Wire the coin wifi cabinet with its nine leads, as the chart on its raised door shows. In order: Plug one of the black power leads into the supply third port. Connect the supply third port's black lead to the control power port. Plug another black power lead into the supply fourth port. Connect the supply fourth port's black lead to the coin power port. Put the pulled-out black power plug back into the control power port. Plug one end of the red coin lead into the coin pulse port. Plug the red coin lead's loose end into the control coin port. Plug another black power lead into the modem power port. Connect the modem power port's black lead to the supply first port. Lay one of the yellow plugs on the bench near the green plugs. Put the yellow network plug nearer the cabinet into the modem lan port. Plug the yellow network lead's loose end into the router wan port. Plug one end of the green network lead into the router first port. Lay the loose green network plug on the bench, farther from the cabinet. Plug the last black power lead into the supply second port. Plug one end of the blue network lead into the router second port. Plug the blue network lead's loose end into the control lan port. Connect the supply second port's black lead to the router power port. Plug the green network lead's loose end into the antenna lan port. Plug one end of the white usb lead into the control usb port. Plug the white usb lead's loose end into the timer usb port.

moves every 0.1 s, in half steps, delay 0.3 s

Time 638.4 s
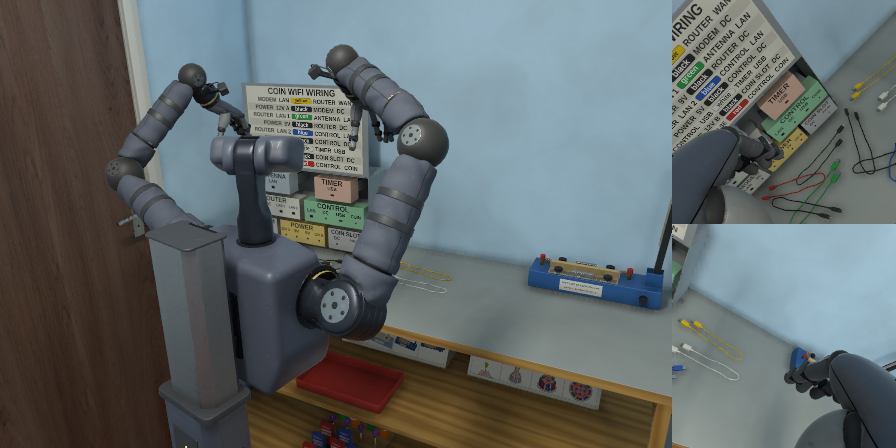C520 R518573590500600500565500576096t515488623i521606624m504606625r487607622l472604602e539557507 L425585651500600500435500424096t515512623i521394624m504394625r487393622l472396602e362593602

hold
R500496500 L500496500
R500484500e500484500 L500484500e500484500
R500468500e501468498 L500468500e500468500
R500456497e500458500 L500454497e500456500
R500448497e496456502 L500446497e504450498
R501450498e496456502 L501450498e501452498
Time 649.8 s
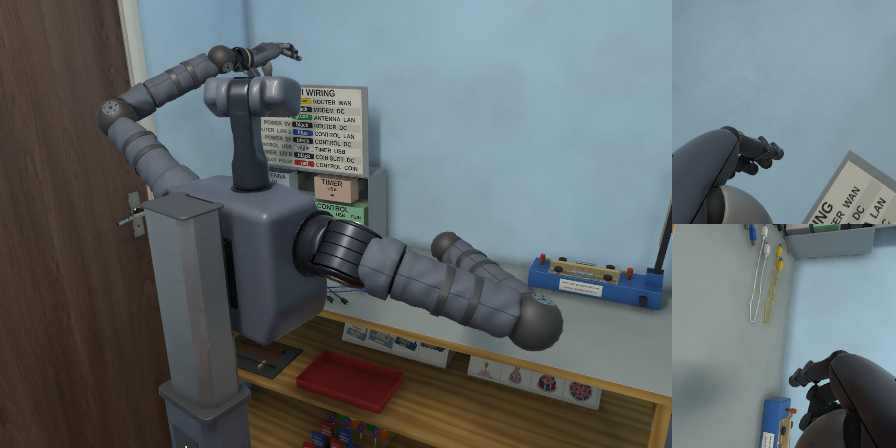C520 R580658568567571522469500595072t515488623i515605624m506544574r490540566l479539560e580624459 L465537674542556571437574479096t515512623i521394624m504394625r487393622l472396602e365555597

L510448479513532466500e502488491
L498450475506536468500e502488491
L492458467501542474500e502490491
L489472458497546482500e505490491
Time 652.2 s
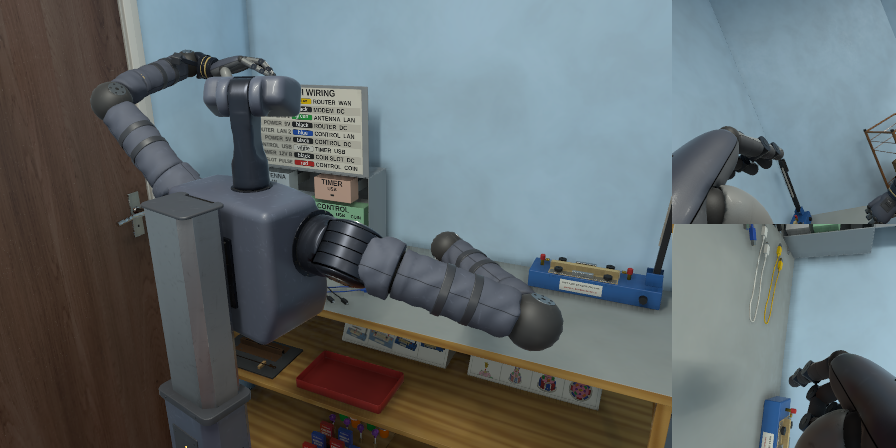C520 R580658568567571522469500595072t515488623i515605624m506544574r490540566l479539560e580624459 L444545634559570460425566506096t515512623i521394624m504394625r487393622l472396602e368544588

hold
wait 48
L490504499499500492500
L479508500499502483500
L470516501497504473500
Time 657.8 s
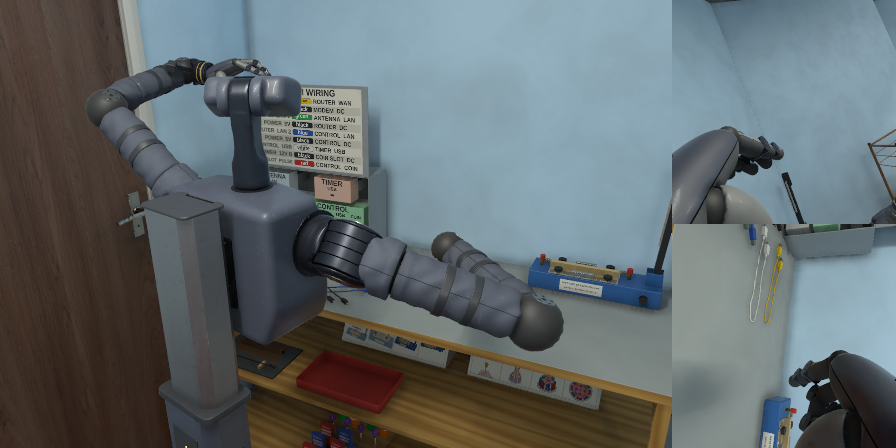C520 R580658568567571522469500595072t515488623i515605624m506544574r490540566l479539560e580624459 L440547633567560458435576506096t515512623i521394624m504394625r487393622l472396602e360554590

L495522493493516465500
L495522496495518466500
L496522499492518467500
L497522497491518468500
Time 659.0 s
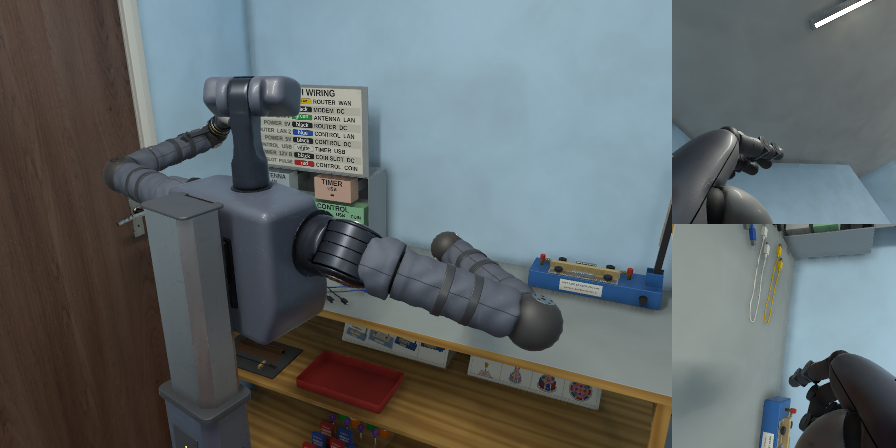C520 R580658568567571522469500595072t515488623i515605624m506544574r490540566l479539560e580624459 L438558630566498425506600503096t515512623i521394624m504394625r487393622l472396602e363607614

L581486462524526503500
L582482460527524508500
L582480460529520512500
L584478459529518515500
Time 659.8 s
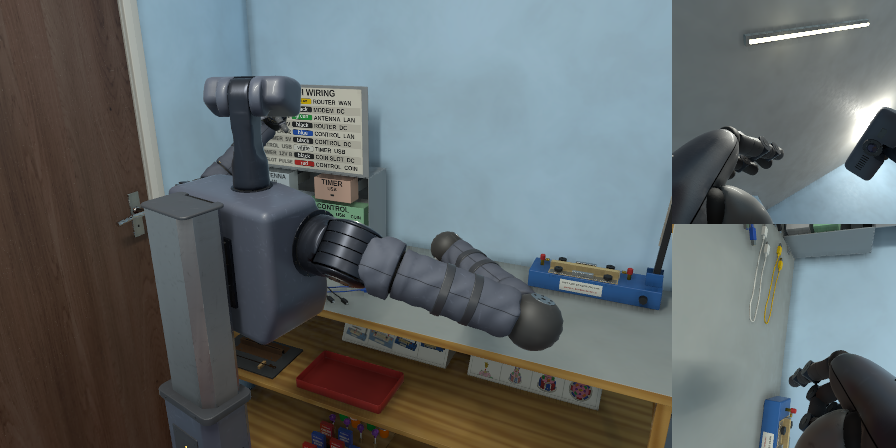C520 R580658568567571522469500595072t515488623i515605624m506544574r490540566l479539560e580624459 L468554615533524409511595529096t515512623i521394624m504394625r487393622l472396602e410613634

L569480460531500522500
L564480460531496522500
L562480459531494522500
L561480457530492521500
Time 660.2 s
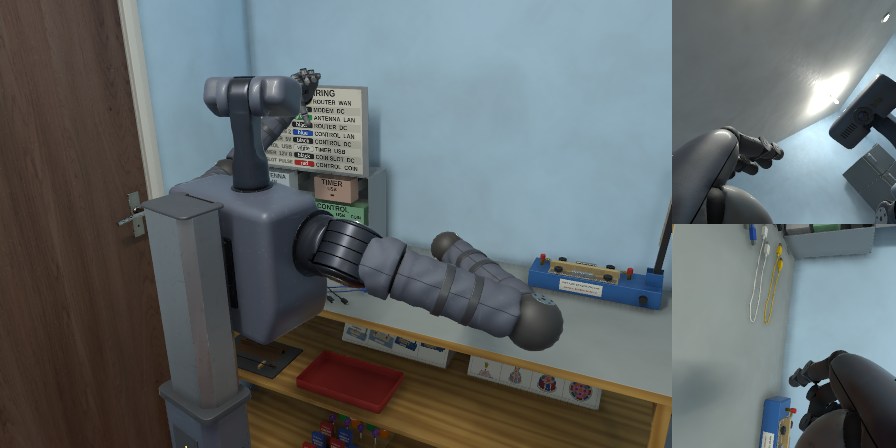C520 R580658568567571522469500595072t515488623i515605624m506544574r490540566l479539560e580624459 L484550605522549416500587550096t515512623i521394624m504394625r487393622l472396602e426599635

L560482459530490521500
L555482461530488521500
L553482461530486521500
L551484462530484518500
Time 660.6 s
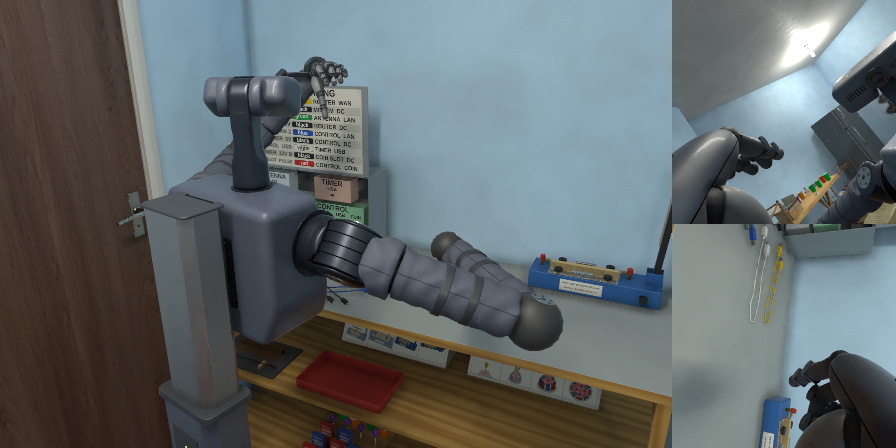C520 R580658568567571522469500595072t515488623i515605624m506544574r490540566l479539560e580624459 L497547597515570430484572568096t515512623i521394624m504394625r487393622l472396602e437583632

L550486461530484518500
L547486461529482515500
L544486464529480515500
L543486466529480512500
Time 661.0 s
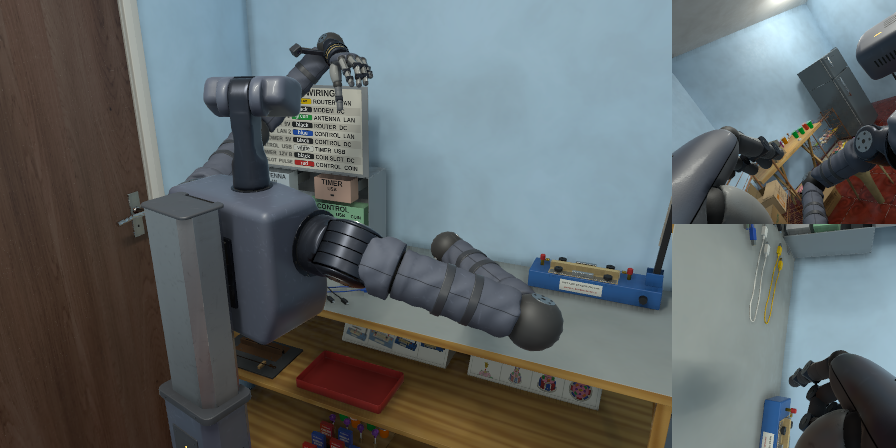C520 R580658568567571522469500595072t515488623i515605624m506544574r490540566l479539560e580624459 L508544590510585448467552579096t515512623i521394624m504394625r487393622l472396602e445569625

L541488464529478512500
L540488466531478511500
L539488468529478509500
L537490466529476506500
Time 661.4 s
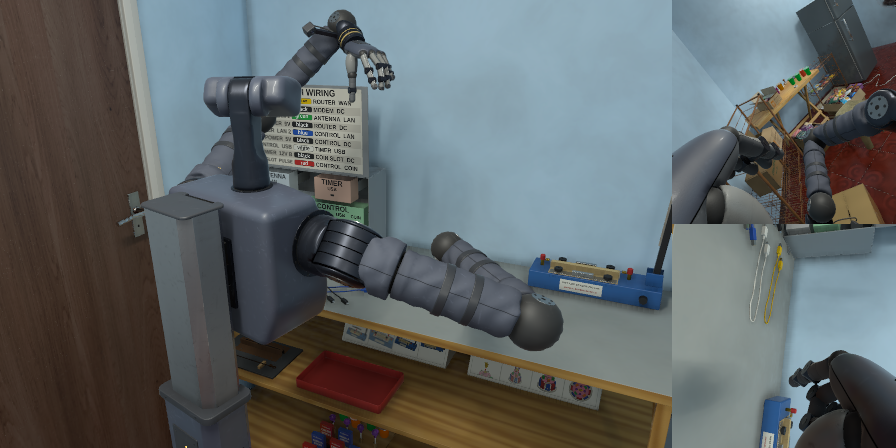C520 R580658568567571522469500595072t515488623i515605624m506544574r490540566l479539560e580624459 L518542583505595469451529582096t515512623i521394624m504394625r487393622l472396602e450556616

L536490468529474506500
L535490469529476504500
L535492469529476504500
L532492469530474502500
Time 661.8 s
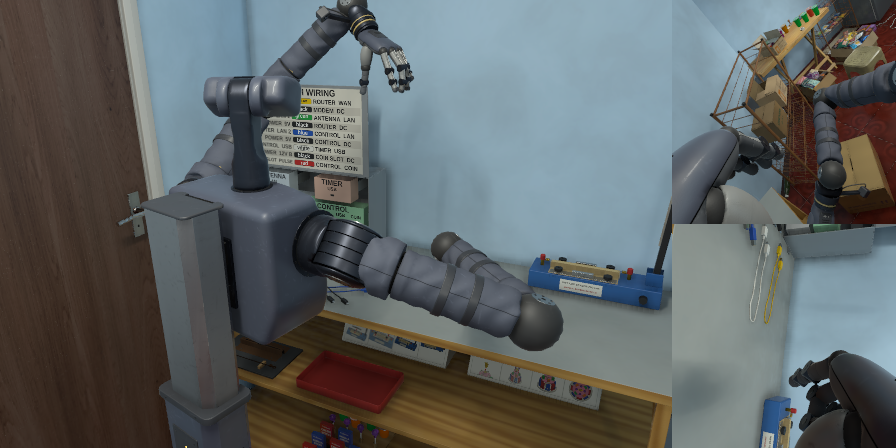C520 R580658568567571522469500595072t515488623i515605624m506544574r490540566l479539560e580624459 L526540576502600491436508576096t515512623i521394624m504394625r487393622l472396602e455545604

L531492471528476501500
L523492477523480498500e505468443
L516494485517486499500e495472454
L505494494510492498500
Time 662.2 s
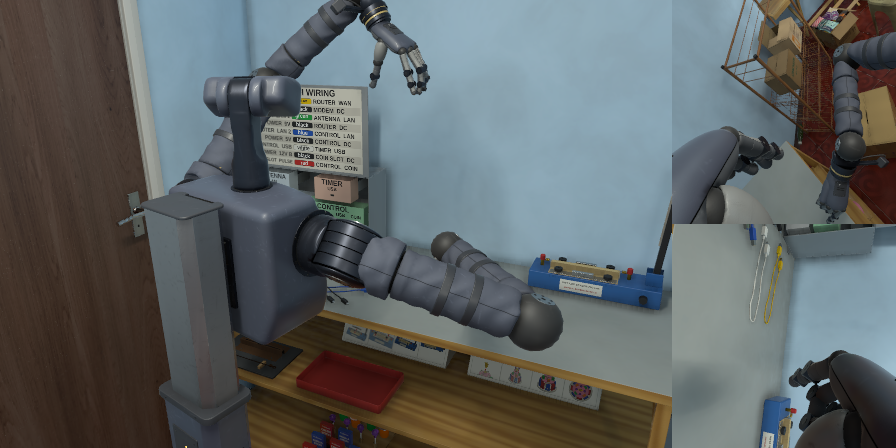C520 R580658568567571522469500595072t515488623i515605624m506544574r490540566l479539560e580624459 L534538571498599512422491562096t515512623i521394624m504394625r487393622l472396602e459537590

L500498500
hold
hold
hold
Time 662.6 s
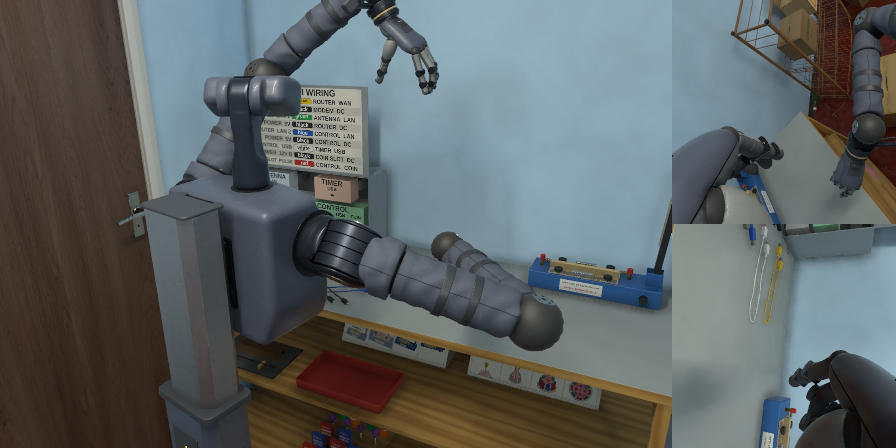C520 R580658568567571522469500595072t515488623i515605624m506544574r490540566l479539560e580624459 L536537568497597523417485554096t515512623i521394624m504394625r487393622l472396602e458534584

L500500497
hold
hold
hold
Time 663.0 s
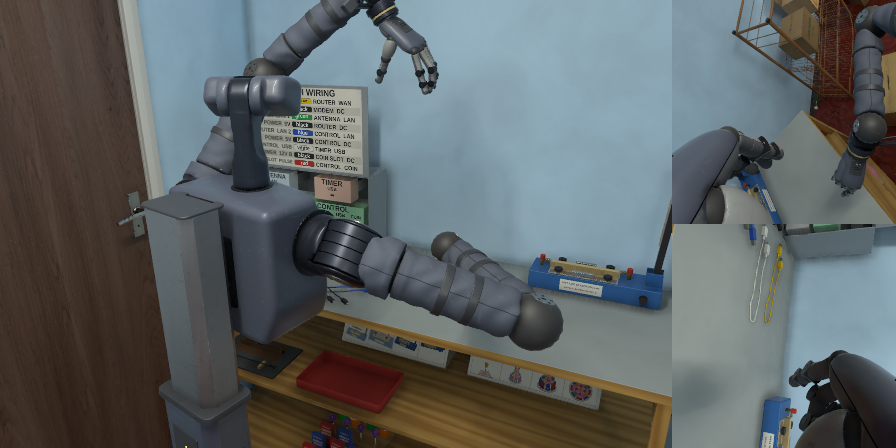C520 R580658568567571522469500595072t515488623i515605624m506544574r490540566l479539560e580624459 L536537569498597523417485554096t515512623i521394624m504394625r487393622l472396602e458534584

hold
hold
hold
hold
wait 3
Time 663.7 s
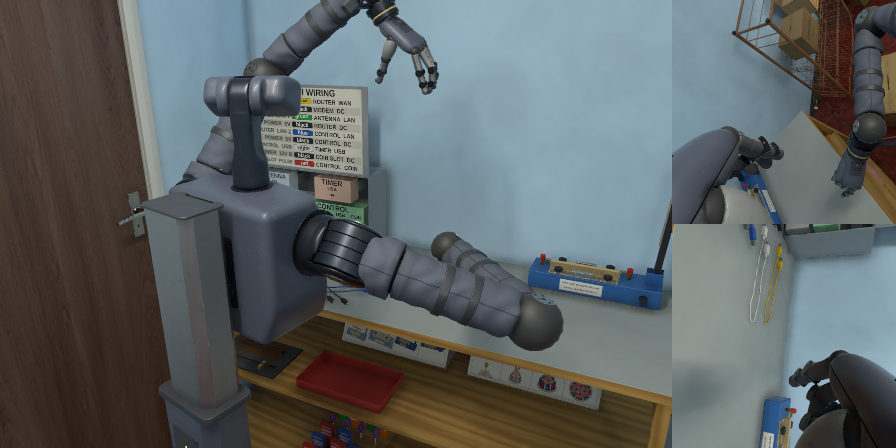C520 R580658568567571522469500595072t515488623i515605624m506544574r490540566l479539560e580624459 L536537569498597522417485554096t515512623i521394624m504394625r487393622l472396602e458534584

hold
B500500501
B498500508
B494500519
B490500531
R496498502 B487500542
L494498500 B484499553
L496498502 B481499562
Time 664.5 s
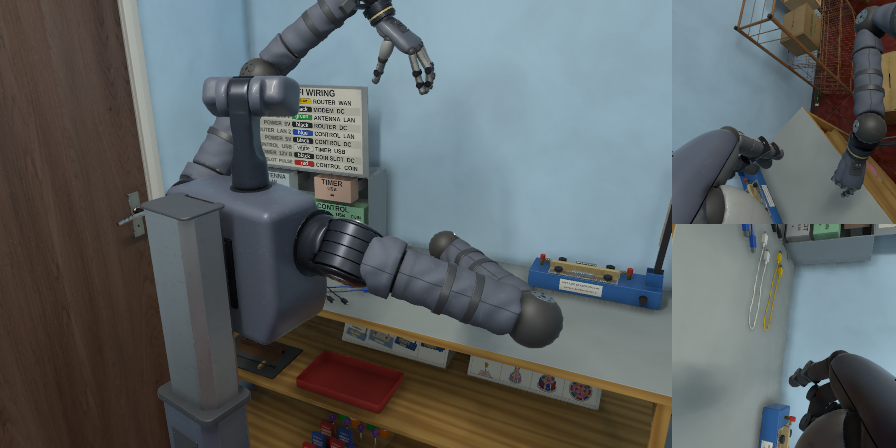C520 R576658573566571525464500593072t515488623i515605624m506544574r490540566l479539560e581624464 L532537571496597522415485550096t515512623i521394624m504394625r487393622l472396602e453534583

R497498500 B479499568
R497498500 B478498573
L497500497 B476498578
B475498579
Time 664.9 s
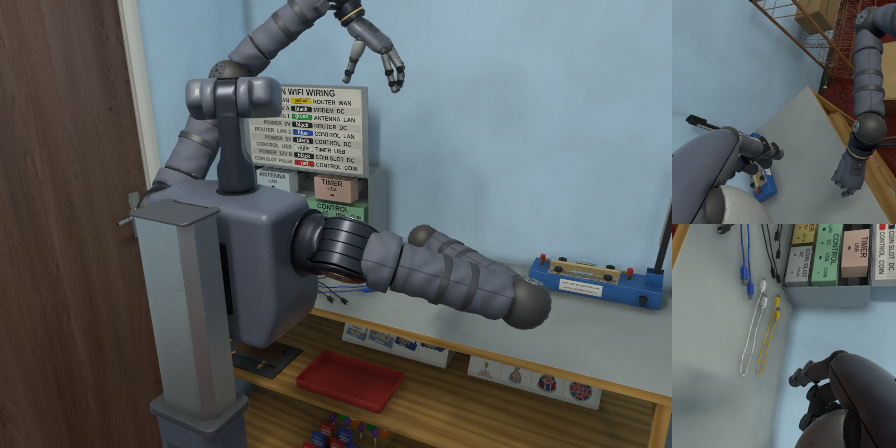C520 R557658588561571536449500586072t515488623i515605624m506544574r490540566l479539560e581624481 L514537578493597521407485534096t515512623i521394624m504394625r487393622l472396602e434534576

B476498578
B477498577
B477498573
B479498568
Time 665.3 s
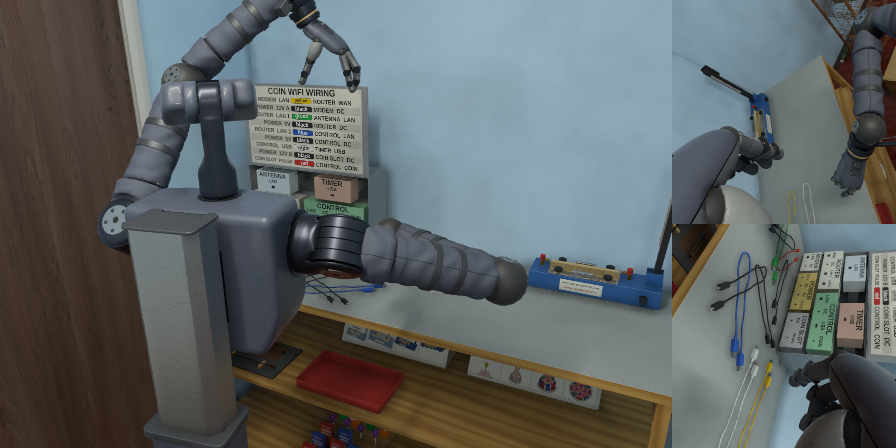C520 R528658602550571550430500571072t515488623i515605624m506544574r490540566l479539560e577624504 L488537582488597519402485512096t515512623i521394624m504394625r487393622l472396602e412534562

B481499560
R501500498 B484499551
L504500501 B487499542
B491499532
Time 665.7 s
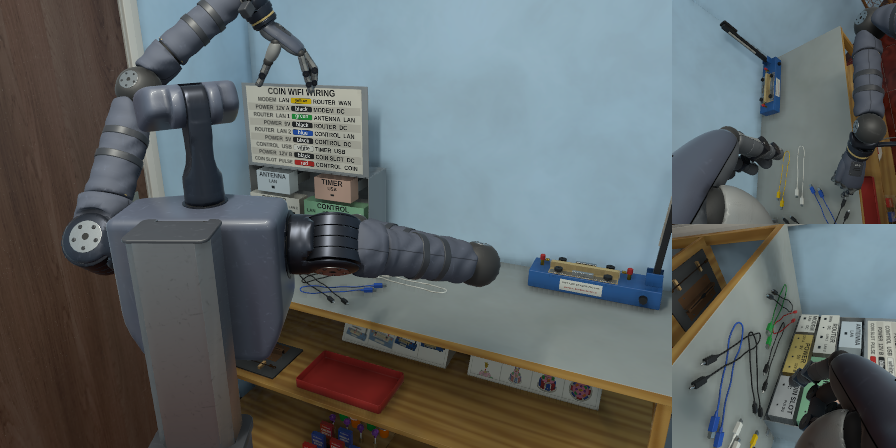C520 R501658608539571559417500556072t515488623i515605624m506544574r490540566l479539560e569624523 L466537581484597516401486491096t515512623i521394624m504394625r487393622l472396602e395534545

B494499520
R503502500 B498500509
L503500500 B505500509
R504500501 B516500519
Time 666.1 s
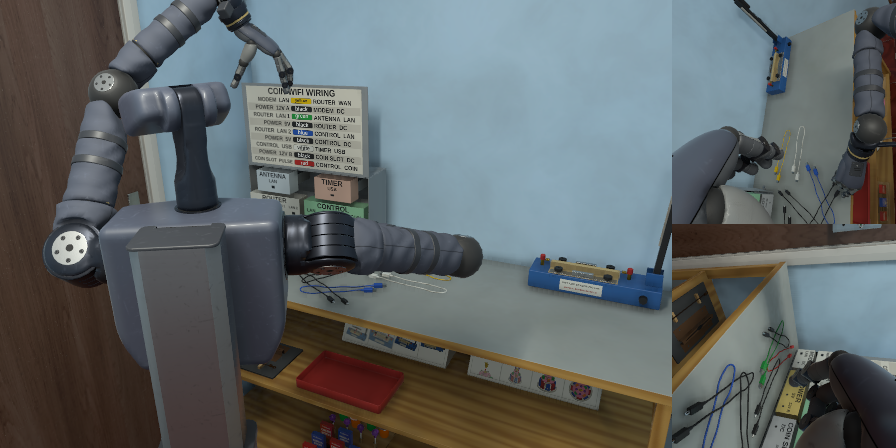C520 R488658609533571563412500547072t515488623i515605624m506544574r490540566l479539560e564624531 L456537579483597515403486482096t515512623i521394624m504394625r487393622l472396602e389534536

R499502504 B528500536
R494504510 L493504515 B539501551
B547502563
B553503570
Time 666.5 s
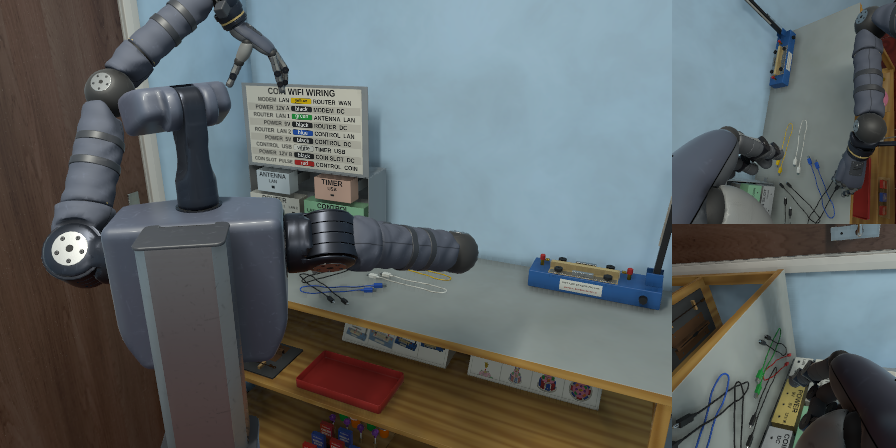C520 R481657616530570565409499542072t515488623i515605624m506544574r490540566l479539560e560624543 L452536584482597514404485477096t515512623i521394624m504394625r487393622l472396602e386534539

L494500500 B558504575
R497498497 B560504577
B558504575
B555504571
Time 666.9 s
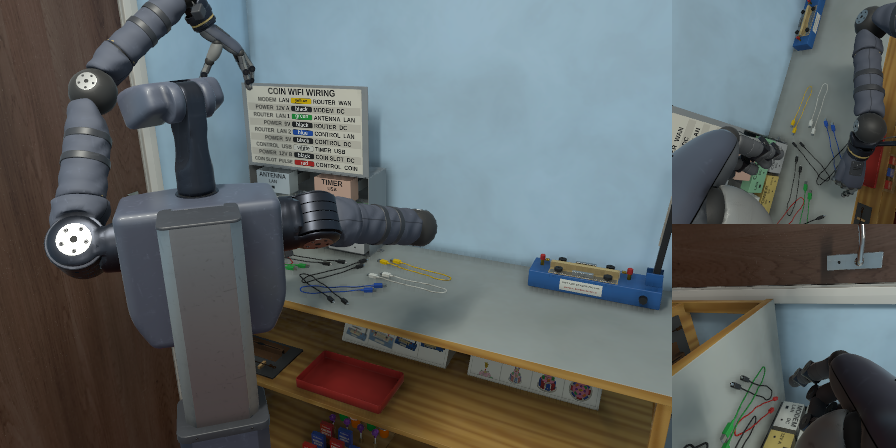C520 R448658645517571569403500524072t515488623i515605624m506544574r490540566l479539560e540624587 L425537608480597510410485458096t515512623i521394624m504394625r487393622l472396602e370534550

R500498497 B550504563
B542503552
B532502539
R507496495 B521501525
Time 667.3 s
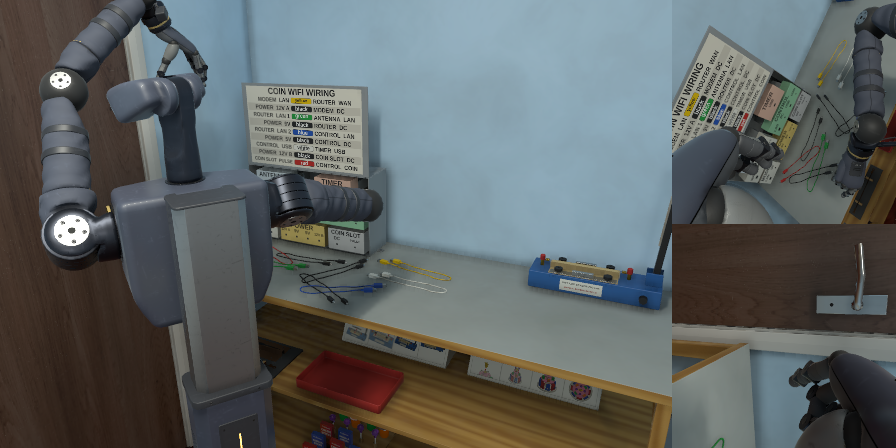C520 R407658666502571571400500503072t515488623i515605624m506544574r490540566l479539560e510624629 L392537626478597505421485441096t515512623i521394624m504394625r487393622l472396602e352534557

L511496494 B510501511
R508496497 B506501496
B512501481
R503500500 L503500500 B523500466
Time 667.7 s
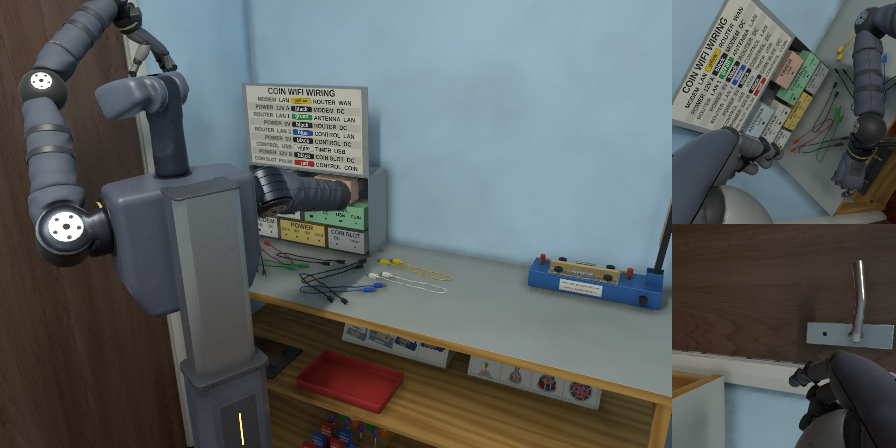C520 R390658673496571570400500495072t515488623i515605624m506544574r490540566l479539560e496624644 L378537631478598503426486434096t515512623i521394624m504394625r487393622l472396602e344534559

B533499452
R498508511 L494506516 B541499441
R502504507 B547498433
L507500501 B552497426
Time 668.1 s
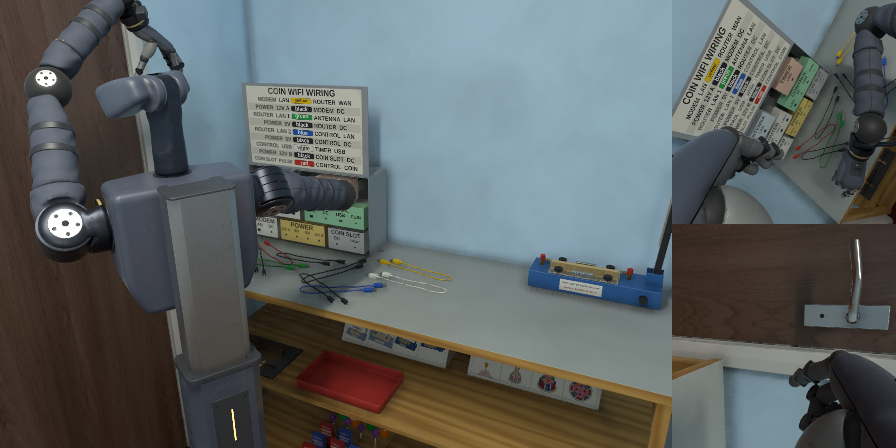C520 R399657681502570571400500503072t515488623i515605624m506544574r490540566l479539560e501624644 L384536639478597506421486441096t515512623i521394624m504394625r487393622l472396602e342534573

B554497422
R503500500 B554496422
B553496423
B550497430
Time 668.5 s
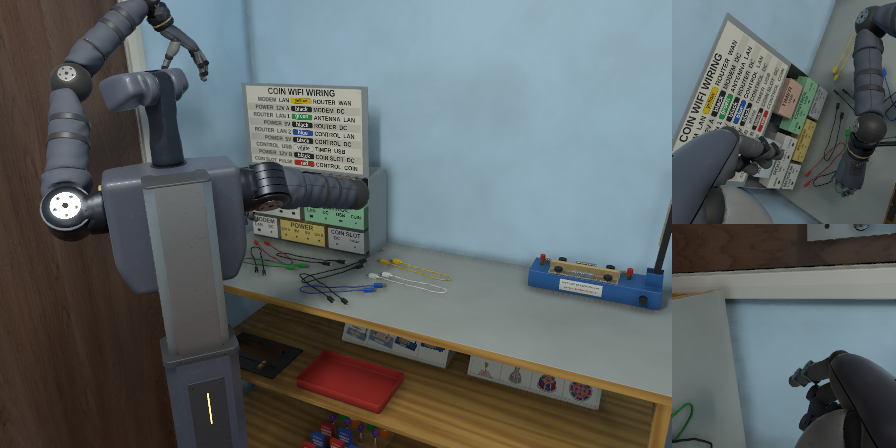C520 R420658701517571569403500524072t515488623i515605624m506544574r490540566l479539560e513624644 L397537664480597510410485458096t515512623i521394624m504394625r487393622l472396602e343534606

B544497440
L500498494 B536498448
R498496496 B527499461
L497498492 B517499476
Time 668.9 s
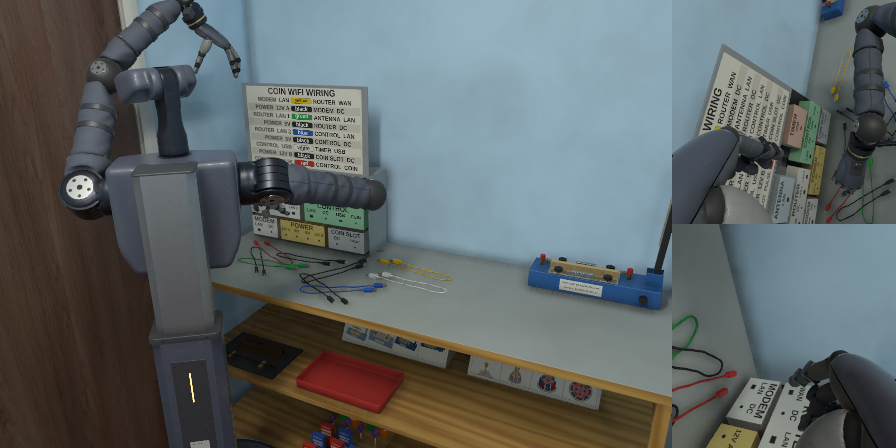C520 R445658717530571564410500543072t515488623i515605624m506544574r490540566l479539560e524624641 L415537686482597513404485477096t515512623i521394624m504394625r487393622l472396602e350534639

R495496496 B508499489
L494498495
R495498496
hold
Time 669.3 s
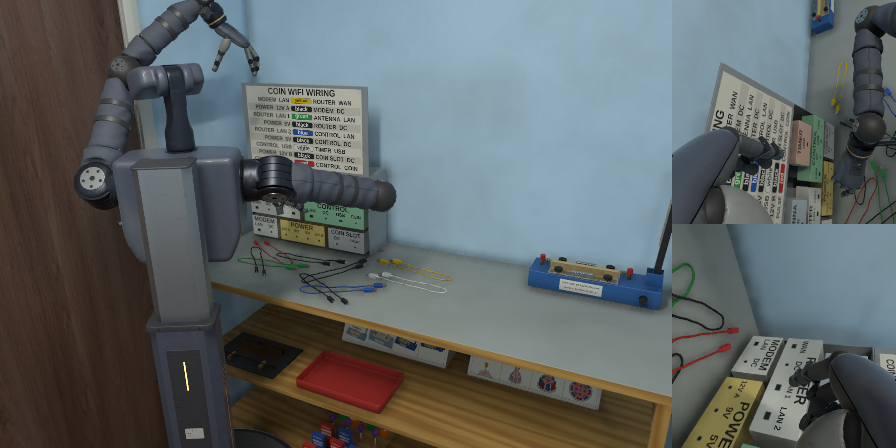C520 R456658721535571561414500550072t515488623i515605624m506544574r490540566l479539560e528624639 L423537692483597515402485486096t515512623i521394624m504394625r487393622l472396602e354534652

hold
L502500501
hold
hold
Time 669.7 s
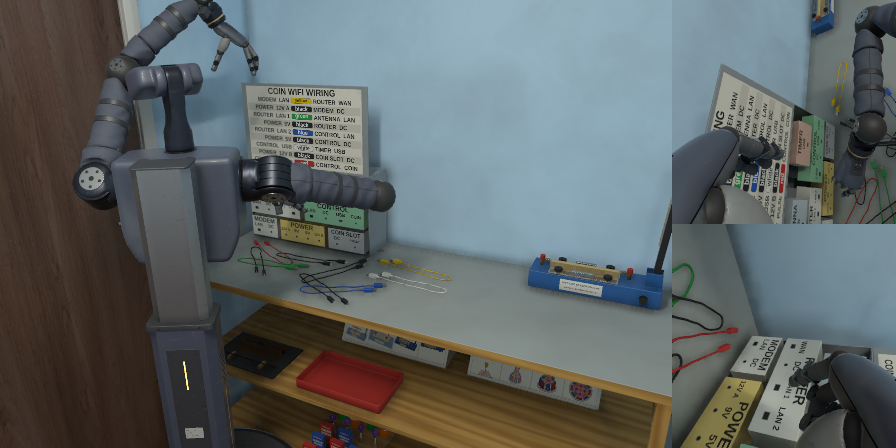C520 R455658721535571561414500550072t515488623i515605624m506544574r490540566l479539560e528624639 L423537692483597515402485485096t515512623i521394624m504394625r487393622l472396602e354534652

hold
hold
B500500500
hold
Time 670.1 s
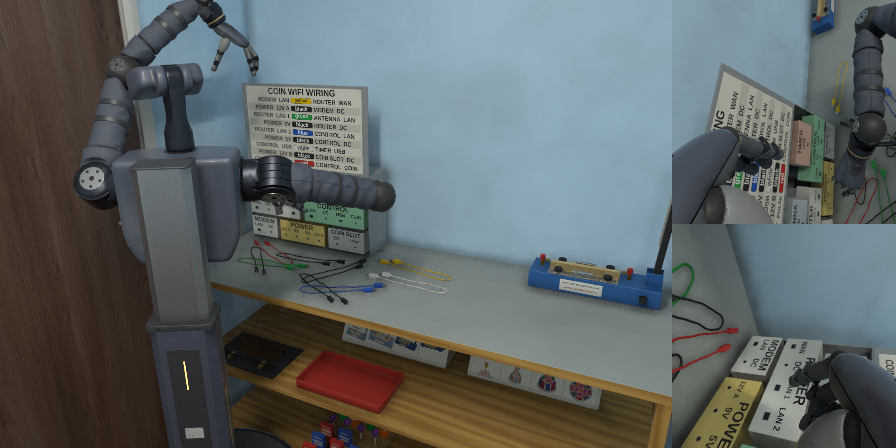C520 R455658721535571561413500550072t515488623i515605624m506544574r490540566l479539560e528624639 L422537692483597515402485485096t515512623i521394624m504394625r487393622l472396602e354534651

hold
hold
hold
hold
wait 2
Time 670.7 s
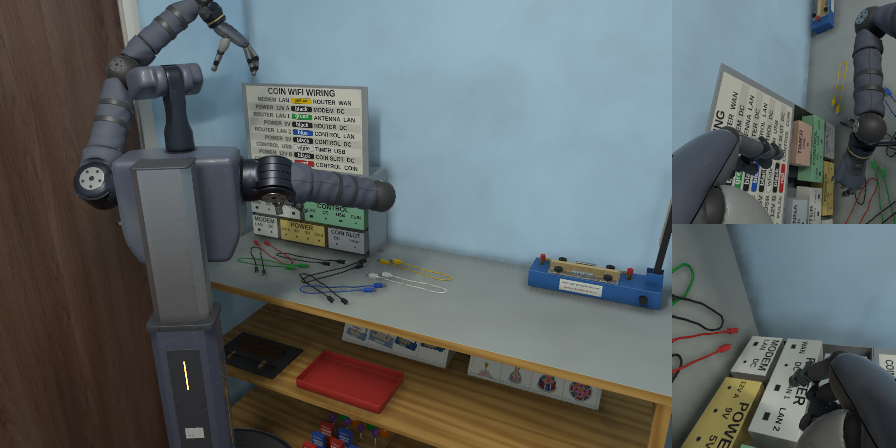C520 R455658721535571561413500550072t515488623i515605624m506544574r490540566l479539560e528624639 L423537692483597515402485485096t515512623i521394624m504394625r487393622l472396602e354534651

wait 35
R504504498t500505502i500489502
R511512496t500512502i500483502
R519520493500508500500t500511501i500484501
R526528491500516500500t500512500i500489500
R526530491500526500500t500509500i500489500
R524526494500536500500t500511500i500488500
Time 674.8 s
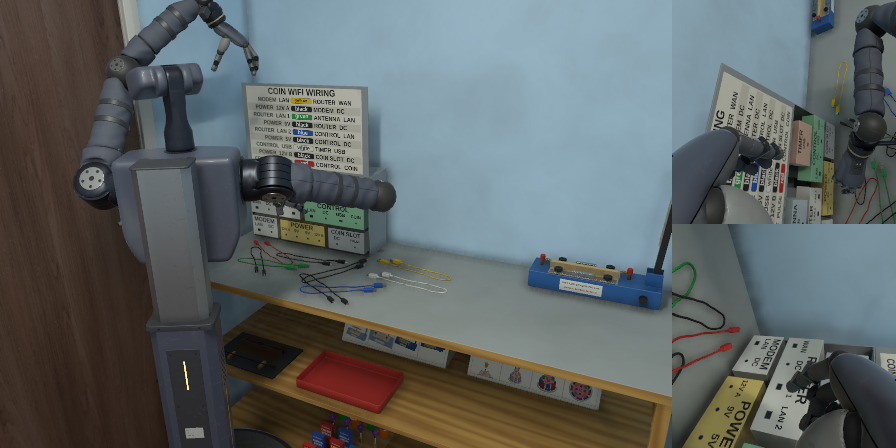C520 R457660720536571561414500551057t515496625i515592626m506544574r490540566l479539560e529624638 L422537692483597515402485485096t515512623i521394624m504394625r487393622l472396602e354534651

R521524494500540500500t500511500i500489500
R521524494500540500500t500510500i500488500
R521526494500540500500t500509500i500494500
R521526494500540497500t500509500i500494500
